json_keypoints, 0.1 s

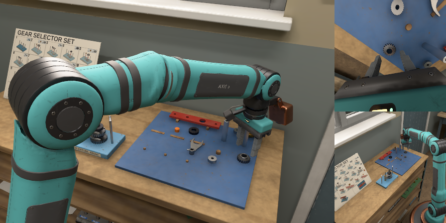R 531 -529 59, 0 0 -100, 81 59 0, 53. Base. Camera -205 -327 619, 85 6 -52, 9 -100 3
{"arm": {"points": [530.8, -528.7, 179.3, 501.6, -550.5, 59.3, 560.5, -507.8, 59.3]}, "base": [0.0, 0.0, 0.000]}

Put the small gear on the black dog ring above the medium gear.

{"arm": {"points": [529.1, -526.9, 170.7, 499.9, -548.6, 50.8, 558.8, -505.9, 50.7]}, "base": [0.1, 0.0, 0.000]}
